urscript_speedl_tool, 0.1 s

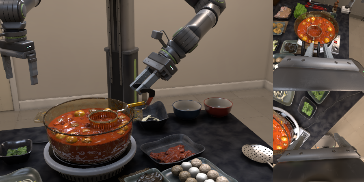R -371 319 992, 0 100 0, -84 0 54, 110. L -1 333 923, -71 62 -33, -42 0 91, 34. Camera 546, 0 35 94, 100 1 0

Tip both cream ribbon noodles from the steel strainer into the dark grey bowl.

speedl(in_tool([0.000, 0.000, 0.000, 0.00, 0.00, 0.00]), a=5) # right
rq_move(0) # right
speedl(in_tool([0.001, -0.001, -0.136, 0.00, 0.00, 0.00]), a=5) # left
rq_move(177) # left
